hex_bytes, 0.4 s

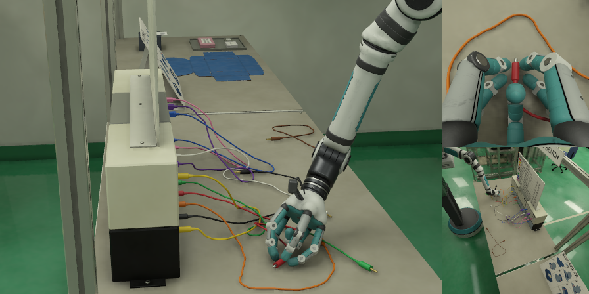R 133 700 1229, -45 66 -61, -16 61 78, 27, tips 0 -24 146, 23 -8 146, 12 15 146, 13 -17 93, -19 -8 146. Base. Camera 716, 0 35 94, 100 0 0

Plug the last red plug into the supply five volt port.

7EE8108178067F3800CEB8008008008008008007F68507FD8008008007E583D802800800800
